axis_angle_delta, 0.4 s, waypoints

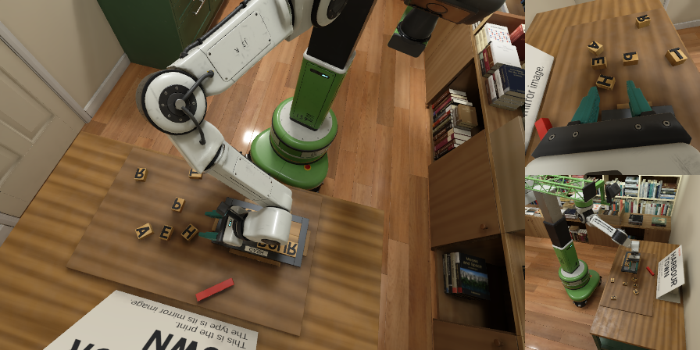R 784 -23 93, 25 -76 -60, -95 -31 0, 50. Base. Camera 862 155 794, -38 -16 -91, -49 87 6

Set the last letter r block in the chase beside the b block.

position: 0.0 -10.3 0.1; rotation: -0.15 -0.08 0.99 2.8
base: 0.0 0.0 0.0
